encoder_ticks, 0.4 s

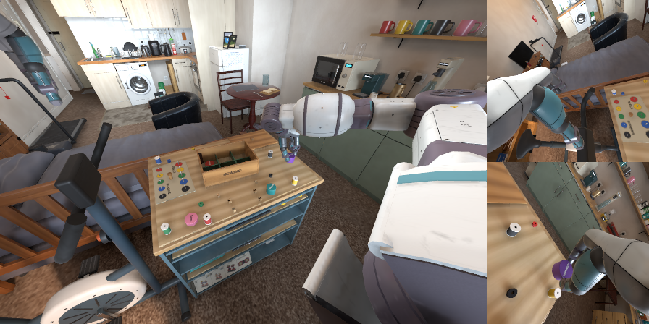R joints 118 92 -107 114 57 -110 107, 436 -675 138, -33 1 -95, -6 -100 2, 23, tips 21 27 153, 22 87 155, 9 54 81. L joints 109 10 -47 83 41 -109 47, 832 -41 491, 0 0 -100, -100 0 0, 119, tips 22 14 152, 30 -130 154, 6 -130 154. Torso joints 469. Camera 180 -62 619, 52 -56 -64, -73 -68 0
3395,3095,833,3344,2696,795,3271,23,21,27,153,22,87,155,9,54,81,3283,2167,1517,2989,2512,808,2578,119,22,14,152,30,-130,154,6,-130,154,469

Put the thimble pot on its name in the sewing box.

3442,2987,805,3325,2695,788,3220,9,22,38,151,23,77,152,9,55,79,3279,2168,1517,2990,2512,809,2578,119,22,14,152,30,-130,154,6,-130,154,471
